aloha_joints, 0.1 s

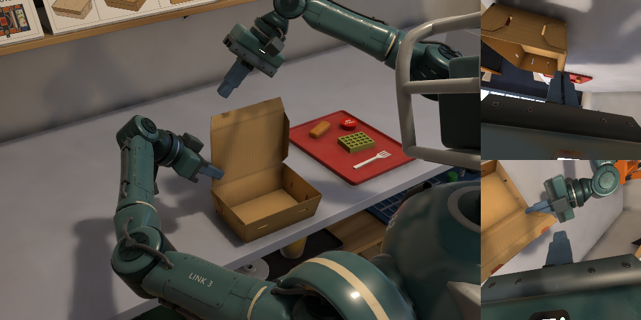R joints 106 14 -82 53 115 -76 57, 611 4 275, 19 60 -78, 20 76 62, 0. L joints 77 20 -63 53 113 -80 -67, 598 37 99, -8 -76 -64, 100 -9 -2, 3. Torso joints 258. Base. Camera -258 570 789, 69 -48 -55, -57 -82 0
[1.338, 0.348, -1.104, 0.917, 1.966, -1.388, -1.176, 0.02, 1.846, 0.252, -1.423, 0.919, 2.011, -1.325, 0.988, 0.00, 0.258, 0.000, 0.000, 0.000]

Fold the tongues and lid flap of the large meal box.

[1.338, 0.348, -1.105, 0.919, 1.965, -1.387, -1.175, 0.00, 1.846, 0.286, -1.418, 0.958, 2.010, -1.329, 0.997, 0.00, 0.258, 0.000, 0.000, 0.000]
